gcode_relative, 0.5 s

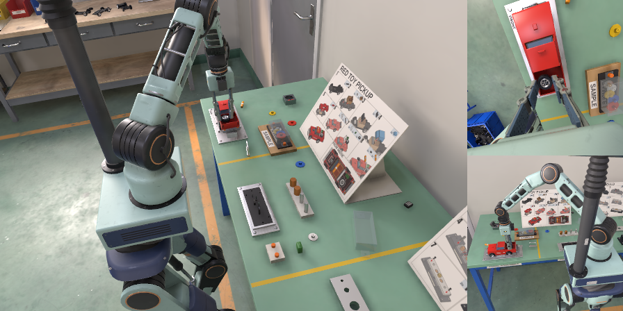R 283 491 87, 1 -2 -100, 100 1 1, 35. Base. Camera 148 -687 835, 10 77 -63, 98 -20 -9

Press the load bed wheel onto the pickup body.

G91 G1 X-0.3 Y-0.7 Z0.2 A0.0 B0.0 C0.0 S50.1
